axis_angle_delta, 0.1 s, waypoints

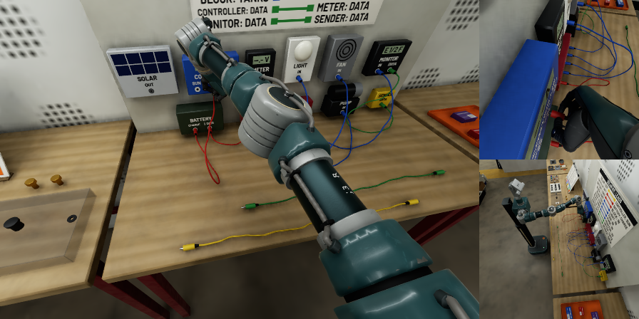R 799 -68 179, 49 30 -81, -11 -91 -40, 2, tips 17 34 106, 19 57 108, 7 45 63, -11 43 55, -22 42 51. Base. Head -12 45. Camera 134 -18 522, 69 -15 -71, -21 -98 0

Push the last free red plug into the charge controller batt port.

position: 0.0 -0.1 0.0; rotation: -0.08 0.30 0.95 0.2; gripper: 0.0; thumb: 0.4 2.1 -1.3; index: 0.4 -2.0 -1.4; middle: 0.0 0.0 0.0; ring: 0.0 0.0 -0.1; little: 0.0 0.0 0.0
base: 0.0 0.0 0.0
head: 0.0 -0.2
